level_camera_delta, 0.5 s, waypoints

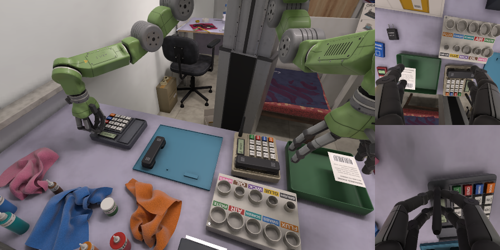R -391 519 552, 0 100 0, 41 0 91, 10, tips 18 -13 146, 18 13 146, -18 5 146, -18 -6 145. L 324 362 270, 0 100 0, -98 0 22, 126, tips 18 74 147, 18 -74 147, -18 -74 147, -18 74 147. Base. Camera 579, -2 68 74, 100 3 0

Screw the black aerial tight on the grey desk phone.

R483500489501632501490t500514494i500477489m500478487r500522488 L500500500 B500500500
